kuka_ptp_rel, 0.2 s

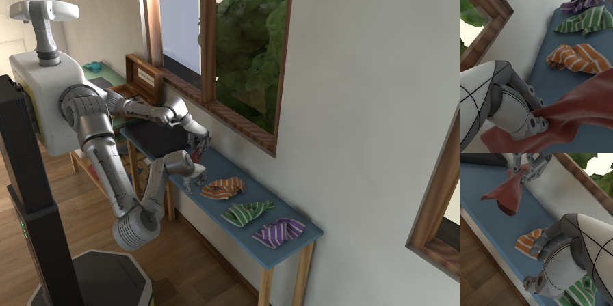R joints -10 58 -31 138 18 -57 36, 414 -291 102, 3 2 -100, 93 37 3, 34, tips 15 26 134, 26 75 136, 7 76 135, -11 44 71. L joints 41 18 -60 101 29 -65 25, 577 -92 104, 2 -2 -100, -62 78 -3, 3, tips 16 -33 135, 25 -52 135, 7 -53 135, -11 -47 60. Torso joints 812. Base. Camera -284 -1373 1137, 52 65 -56, 79 -61 3

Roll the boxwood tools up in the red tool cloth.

R: GRIP(33.5)
L: PTP_REL {A1 1.89, A2 0.49, A3 -0.75, A4 -1.33, A5 4.66, A6 2.25, A7 -4.99}
L: GRIP(0.0)
